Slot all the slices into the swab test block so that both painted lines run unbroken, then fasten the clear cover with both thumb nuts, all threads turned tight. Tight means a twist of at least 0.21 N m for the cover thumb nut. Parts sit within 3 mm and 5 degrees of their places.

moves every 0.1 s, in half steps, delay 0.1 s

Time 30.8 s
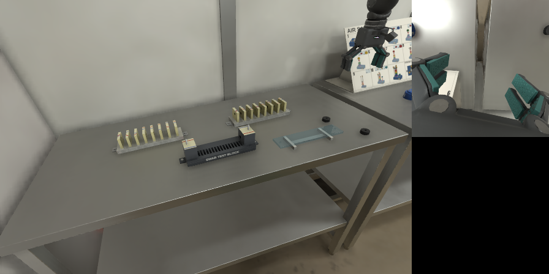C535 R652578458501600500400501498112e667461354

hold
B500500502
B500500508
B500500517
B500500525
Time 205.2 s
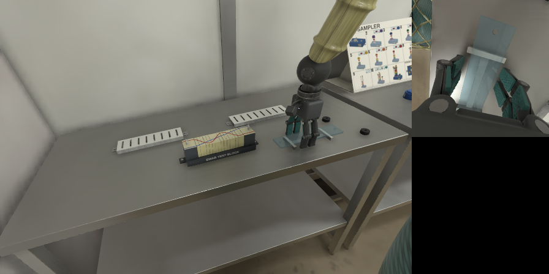C535 R573609392500600500475500597070e607442356

hold
R500500500500500500460
R500500500500500500460
R500500500500500500460
R500500500500500500460
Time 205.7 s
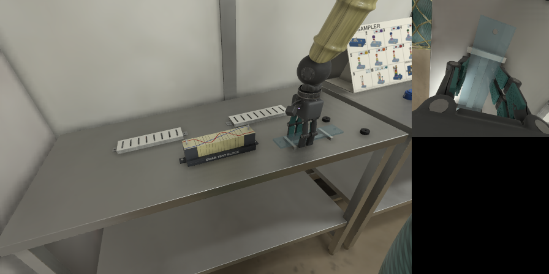C535 R573610392500600500475500597051e607442356

R500500500500500500490
R500500500500500500490
R500488500500500500490
R500468500
R501438498e534464466
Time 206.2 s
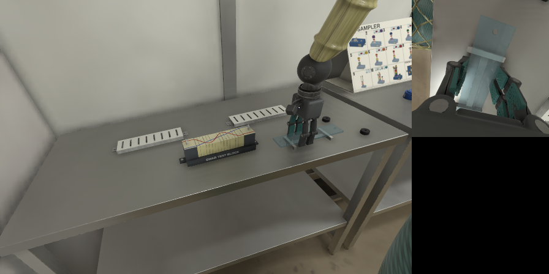C535 R573607392500600500475500597051e609440354

R500406497e553448448
R480402497e541452443
R446422494e507472455
R414454494e468492473
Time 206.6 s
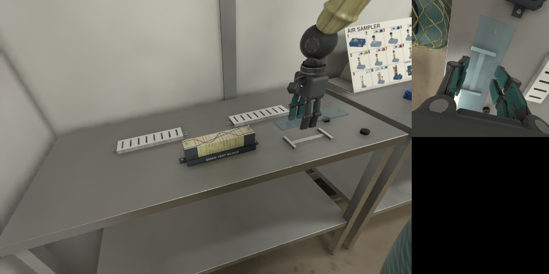C535 R568587391499600500475499597051e616431343

R391482491e440510486
R381498486e426520494
R381500486e425524495
R380500488e428526495
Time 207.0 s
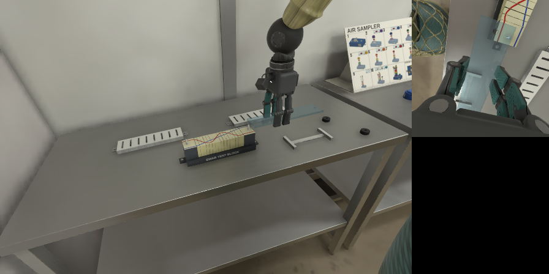C535 R543585389500600500475500597051e601434340

R380502488500498500500e428530495
R380500488e444534510
R380500488e469540539
R383500488e479546557
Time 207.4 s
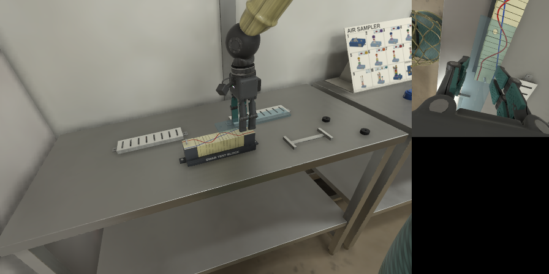C535 R520585386501600500475500597051e589439340

R386502490e476552557
R403510491e468548538
R438522492e470538525
R471522495e485524519
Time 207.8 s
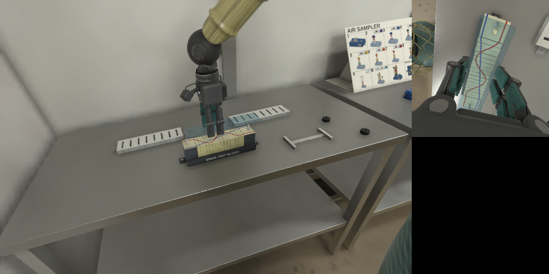C535 R496588384501600500475500597051e581452351

R493510499
hold
hold
hold
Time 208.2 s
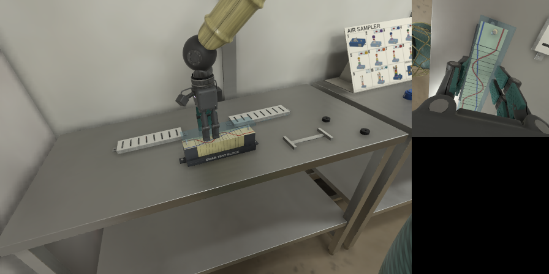C535 R495589384500600500475500597051e581453353

R499508502
R499514502
R499516502
R500512500
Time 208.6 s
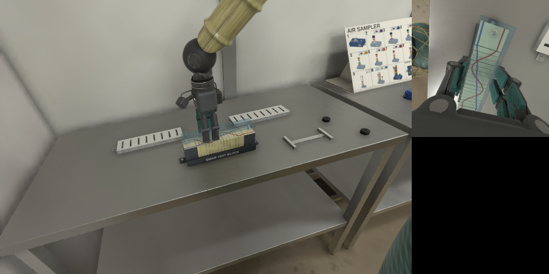C535 R495592384500600500475500597051e580454353

R501506498
hold
hold
R500508500
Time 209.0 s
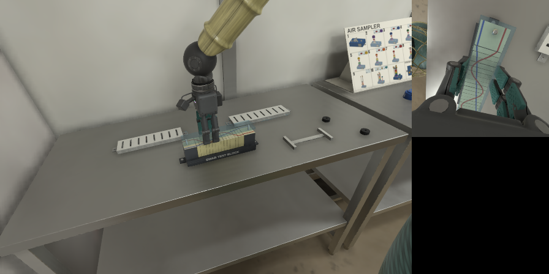C535 R495593384500600500474500597051e579455353

R500516500
R500512500
hold
hold
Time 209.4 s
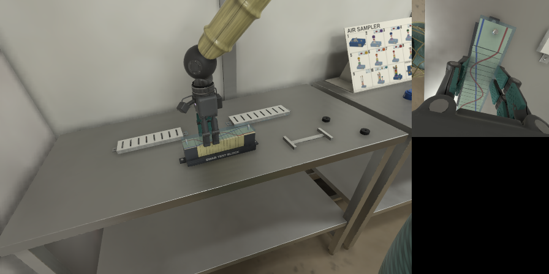C535 R495595384500600500475500597051e578456354

R500502500500500500515
hold
hold
hold
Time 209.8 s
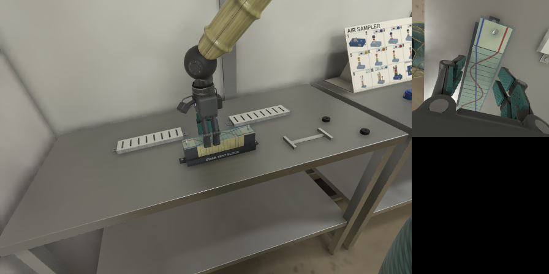C535 R495595384500600500475500597066e578456354

hold
hold
R500478500
R506458502500496500500e524480496
R534450509500476500500e554474512
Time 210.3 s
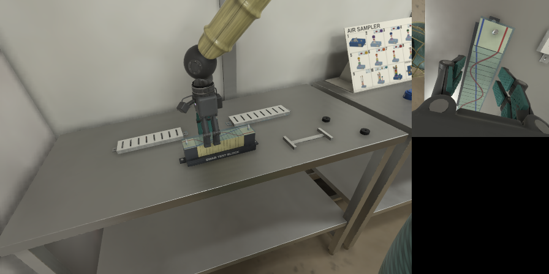C535 R495592384500600500474500597066e580454353

R565454520500454500500e584472532
R591472530500436500500e608482551
R607490535500424500500e621496563
R613500534500420500500e627506565
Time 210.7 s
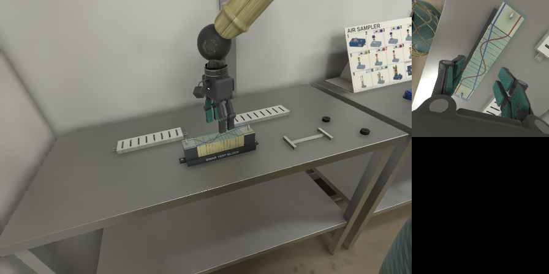C535 R510585389500600501439499579066e603450363

R613500537500418500500e630512561
R613500537498418499500e631520553
R614500536500420497500e633526547
R614500536501420498500e636530543
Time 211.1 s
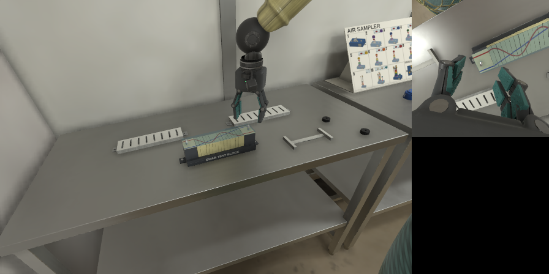C535 R535585397499600500404499528066e632454375

R614498536500418500500e637536536
R614500536500418497500e636540527
R613500537500420497500e633546517
R611500536500420497500e631548508
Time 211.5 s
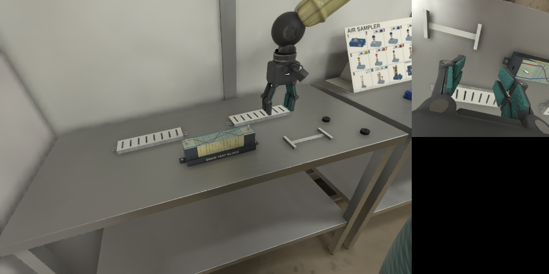C535 R561585405499600500406499467066e663463382

R611500536501418498500e630550499
R613500537501418498500e626552491
R614500536500420497500e622552483
R613504534500420497500e616554478
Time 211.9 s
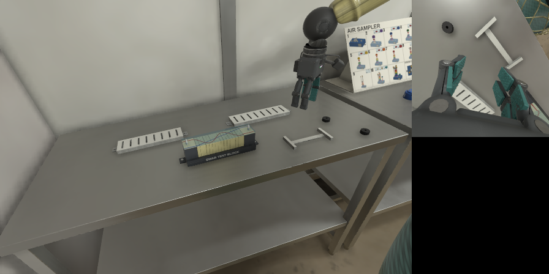C535 R586585413499600500443500418066e692475380

R607512535501422498500e604556477
R586544529500438500500e574556489
R560572521498458499500e539552505
R529574512500478497500e512538514
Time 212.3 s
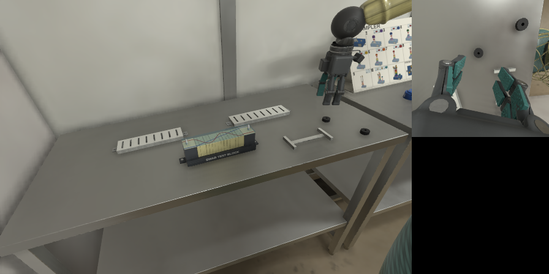C535 R605589419499600500488500401066e708484377

R508554503
R501526498
hold
hold
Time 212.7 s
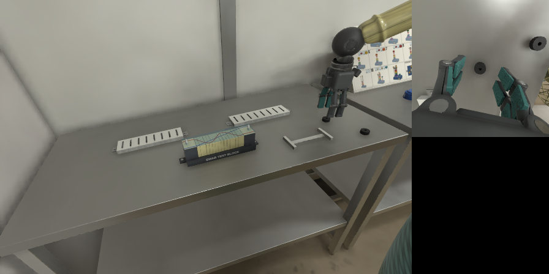C535 R609601421500600500498500400066e709490380

hold
R497512500500500500474
R497526500
R500532500
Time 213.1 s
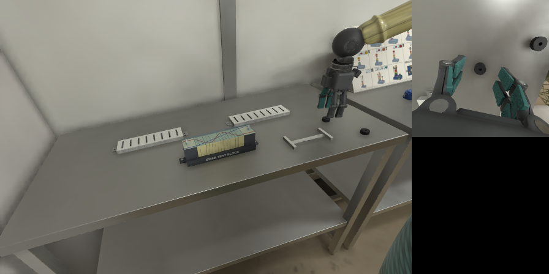C535 R609602421500600500498500400066e709490380

R500528500
R498524499e495514509
R498520499e499514507
R498512499
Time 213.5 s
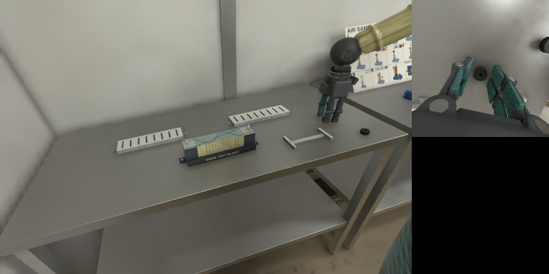C535 R609609421500600499498499400040e707493382

hold
hold
hold
hold
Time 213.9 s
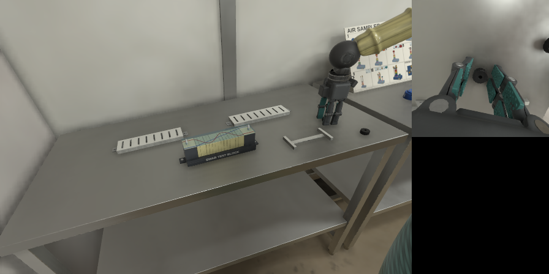C535 R609610421500600500498500400040e707494383

hold
R500498500500500500460
hold
hold
hold
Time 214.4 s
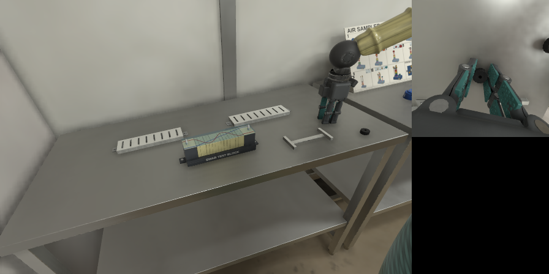C535 R609610421500600500498500400025e707493383

R498500499
hold
R498488499
R500466500
R498436499e513476480
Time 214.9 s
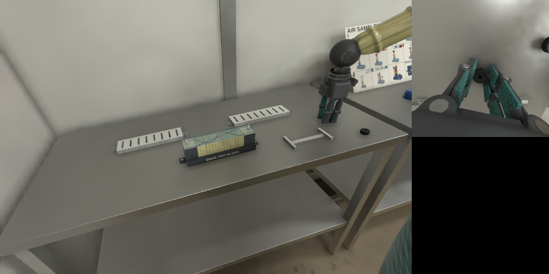C535 R609607421499600500498500400025e708492382

R497404498500498500500e518468471
R481398492500480500500e506464476
R452416483498450499500e480470497
R427448476500426497500e455482518
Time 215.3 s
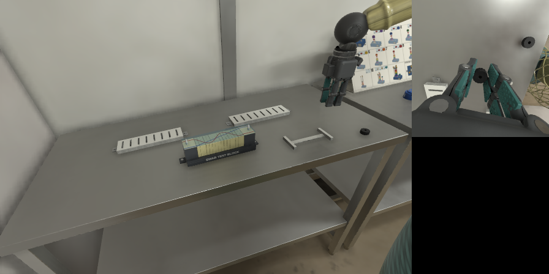C535 R604587419499600500516500401025e708485378

R412478473501412498500e441494533
R409496470500406500500e437502539
R411502468499406502500e434508540
R409502467499406502500e432510538
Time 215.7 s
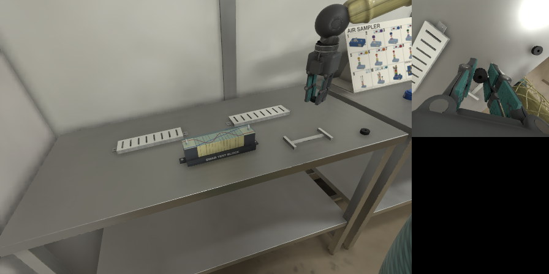C535 R585584413501600500576499435025e694484385

R408500469499406502500e431512537
R409500470499406502500e429514536
R411502468499406502500e427518535
R411502468502406501500e427518532
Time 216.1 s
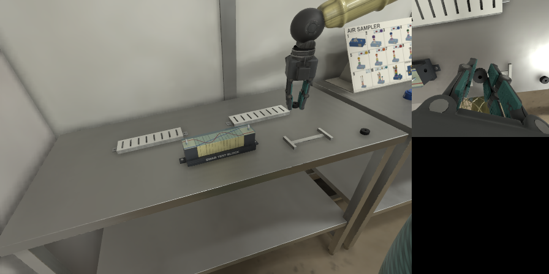C535 R565584406501600499600499501025e678487393

R411502468502406501500e424520530
R408500469499408502500e421522527
R409500470499408502500e420524524
R412500470499406502500e423524521
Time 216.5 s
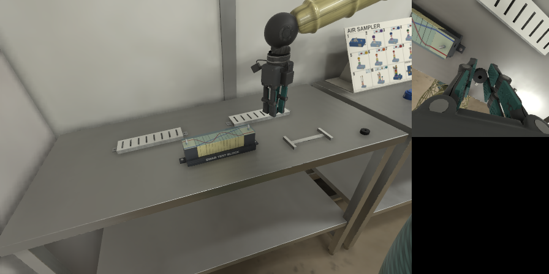C535 R545584399501600500574499567025e660491399

R412500470500408500500e421526520
R427506474502422501500
R449518481500448503500
R475518490499472502500
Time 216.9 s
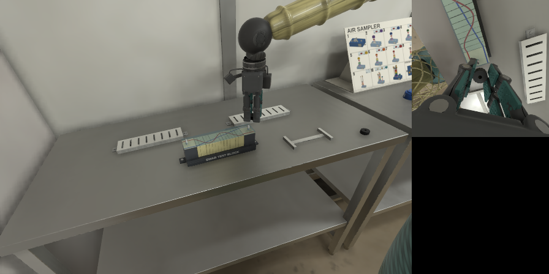C535 R529586393501600500526500596025e645496402

R491508498
R498502499500498500500
hold
R500500500
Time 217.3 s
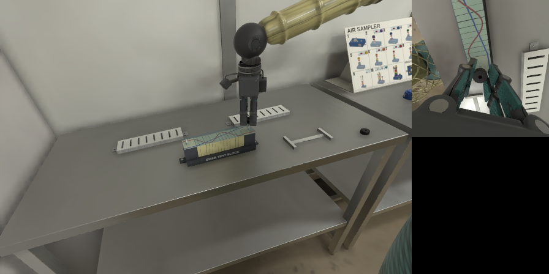C535 R528587393501600500522500598025e643497403

R499504502
R499514502
R500518500
R500518500e501516506
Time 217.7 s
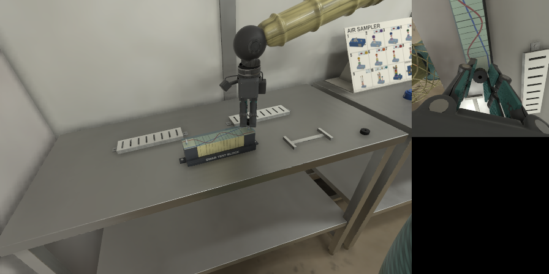C535 R528590393501600500522500598025e643498403

R500514500
R500508500
hold
hold
R502504501500518500500
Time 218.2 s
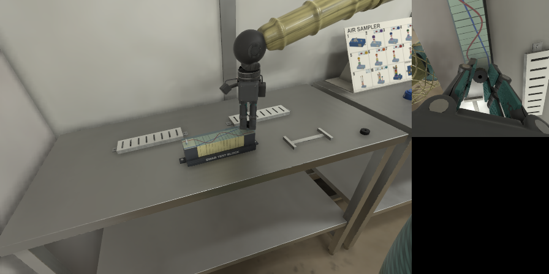C535 R528591393500600500522500598025e642500403

R502504501500540500500
R502504501500568500500e499484494
R502504501500592500500
R502504501500602500500e491470488
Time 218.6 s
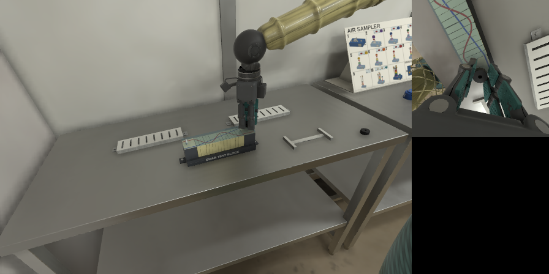C535 R528591393500600500557500582025e642495402

R502504501501604498500e491470488
R503504500501604498500
R503504500500602500500e489464484
R503504500501602498500e487466485
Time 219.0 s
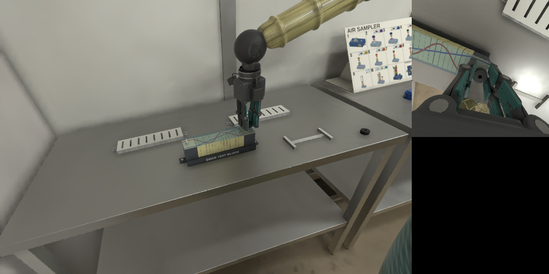C535 R528591393500600500598500518025e640488399

R503504500501604498500
R503504500500606500500e483460479
R501504498501608498500
R501504498500608497500e477456474
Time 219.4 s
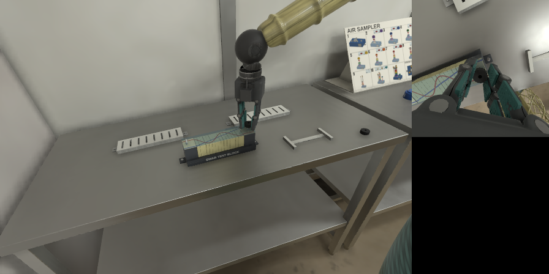C535 R528591393499600500582500442025e636479394

R502504497498608499500
R502504497498608499500e471454469
R501504496500608497500e466454469
R500504497500608497500
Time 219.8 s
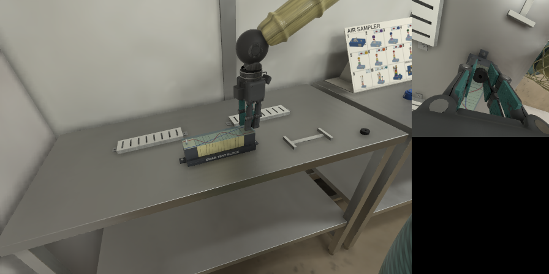C535 R529591393499600500513500401025e631469388

R500504497498610499500e459452458
R500504497498610499500
R500504497498608499500e451454452
R500504497498608499500
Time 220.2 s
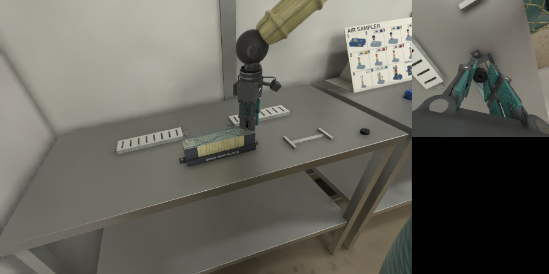C535 R529591393499600500436500423025e621458377

R498504496498608499500e445458447
R498506496498608499500
R500506497498608499500e439464442
R500506497498610499500
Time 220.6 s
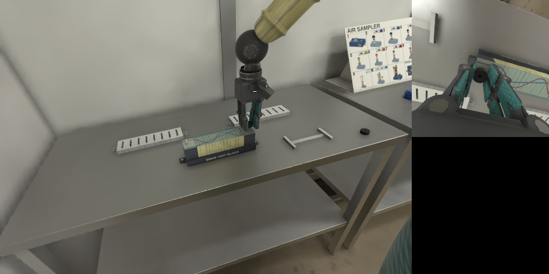C535 R528591393499600500400499495025e609449365

R498506499500610500500e437472438
R498506499501596498500
R498506499500578497500
R500506497498552499500
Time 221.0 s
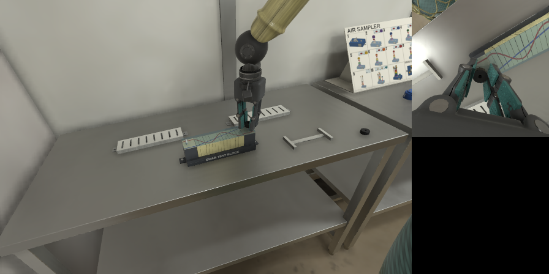C535 R528591393499600500424499565024e597443352

R500506497500522500500
hold
hold
R500506497498482499510e512506517
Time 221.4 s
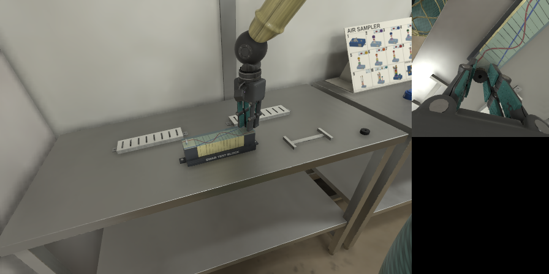C535 R528591393499600500436499577024e596443350

R500504497498458499500
R500504497500428500500
R501498498502404501500e559522558
R501498498500394500500
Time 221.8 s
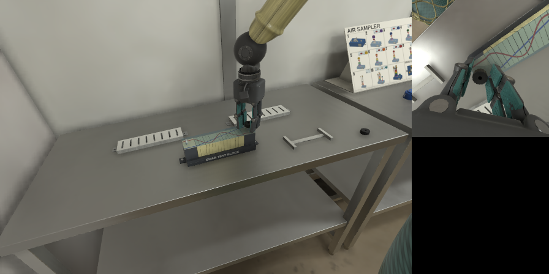C535 R528592393500600500410500544035e604446359

R503498502500392500500
R502500501500392500500e562540563
R501500498500392500500
R502500501500392500500
